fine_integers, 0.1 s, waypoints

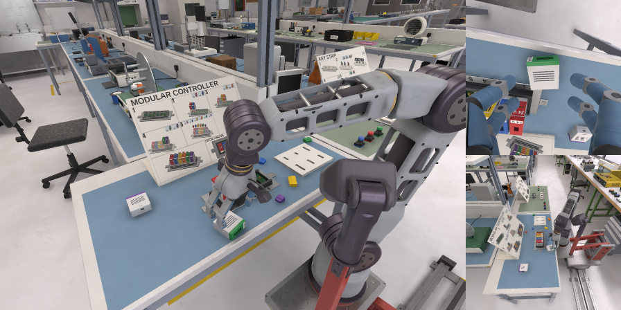R 494 269 82, 21 3 -98, -21 98 -1, 73, tips 19 -44 146, 18 44 146, -18 44 146, -18 -44 146. Base. Camera 137 493 520, 69 -46 -55, -57 -82 -4
49448,26857,8182,-3051,29070,164,7261,1868,-4429,14596,1842,4432,14645,-1842,4390,14643,-1842,-4388,14637,0,0,0

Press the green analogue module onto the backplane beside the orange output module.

49305,27361,6792,-3366,28683,358,7292,1867,-4436,14596,1842,4481,14644,-1842,4411,14645,-1842,-4410,14639,-2,35,0
